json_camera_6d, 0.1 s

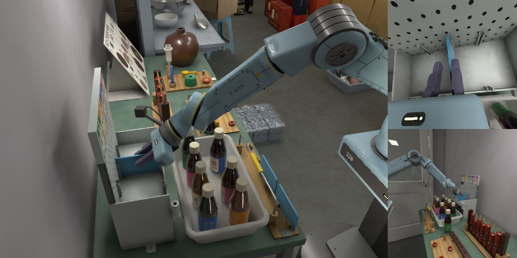R -138 68 793, -79 57 22, -21 -59 78, 20. Base. Camera 726, -2 -79 -61
{"arm": {"position": [-0.138, 0.068, 0.793], "rotation": [-0.576, -0.569, -0.587, -0.208, -0.592, 0.779], "gripper": 0.020}, "base": [0.000, 0.000, 0.000]}

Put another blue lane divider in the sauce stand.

{"arm": {"position": [-0.120, 0.051, 0.788], "rotation": [-0.573, -0.564, -0.595, -0.225, -0.589, 0.776], "gripper": 0.020}, "base": [0.000, 0.000, 0.000]}
